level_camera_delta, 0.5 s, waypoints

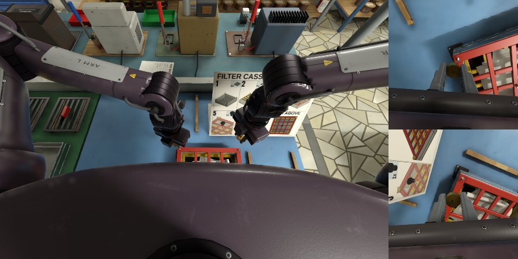R 170 497 201, 0 100 -1, 43 0 -90, 25. L -73 537 193, 0 100 0, 90 -1 -43, 24. Base. Camera 668, 0 91 42, 100 0 0

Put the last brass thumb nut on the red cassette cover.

R524540486501434501475 L515499501500500500476 B500500500
